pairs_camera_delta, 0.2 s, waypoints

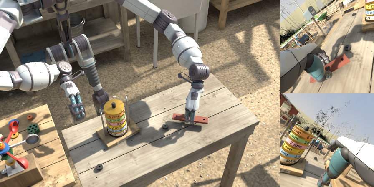R -314 96 1556, 25 95 15, 24 9 -97, 119, tips 21 -14 151, 33 130 154, 9 130 155. L 270 125 1630, 6 72 69, 21 -68 70, 31, tips 22 -32 153, 33 -84 154, 9 -84 154. Base. Camera 2088, -5 -70 -71

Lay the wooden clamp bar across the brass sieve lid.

R: position x=+0 y=+0 z=+0 thumb thumb_x=+0 thumb_y=+0 thumb_z=+1 index index_x=+1 index_y=+0 index_z=+0 middle middle_x=+0 middle_y=+0 middle_z=+0 | L: position x=-68 y=-44 z=-56 rotation rx=-0.5 ry=-6.0 rz=-5.5 grip=-14 thumb thumb_x=+1 thumb_y=-19 thumb_z=-5 index index_x=-1 index_y=+10 index_z=-2 middle middle_x=+0 middle_y=+10 middle_z=-3 | base forward=+0 left=+0 turn_left=+0.0
